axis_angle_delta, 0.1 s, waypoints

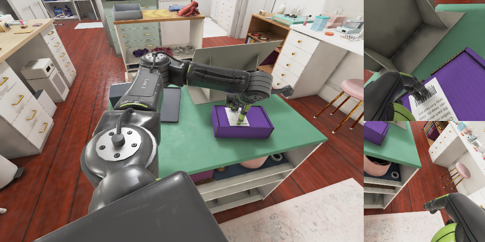R 462 -174 936, 0 0 -100, 77 64 0, 96, tips 15 -12 123, 24 104 125, 6 106 126, -10 40 66, -21 39 60. L 476 380 809, 0 -2 -100, -49 -87 2, 67, tips 13 -6 124, 24 -88 126, 6 -87 126, -10 -40 66, -22 -39 60. Base. Head 62 45. Camera 58 71 1239, 33 63 -71, 88 -47 0

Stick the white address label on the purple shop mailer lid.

right position: 0.1 0.0 0.0; rotation: -0.40 0.68 0.62 0.3; thumb: 0.1 0.0 0.0; index: 0.0 0.2 0.0; middle: 0.0 0.0 0.0; ring: 0.0 0.0 -0.2; little: 0.1 0.0 0.0
left position: -0.2 0.1 0.5; rotation: 0.97 0.26 -0.01 0.8; gripper: 7.9; thumb: 0.4 0.8 0.1; index: 0.0 -0.7 0.0; middle: 0.0 -0.9 0.0; ring: 0.0 0.0 0.0; little: 0.0 0.0 0.0
base: 0.0 0.0 0.0
head: -0.3 0.0
